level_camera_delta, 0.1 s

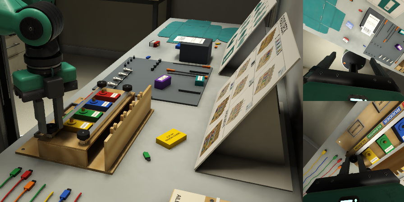R -196 353 615, 0 100 0, 77 0 63, 25. L 35 112 1409, 0 100 0, 0 0 -100, 110. Base. Camera 431, 1 43 90, 100 -3 0

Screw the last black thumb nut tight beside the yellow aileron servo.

R501500500500560500492 L500500500 B500500500
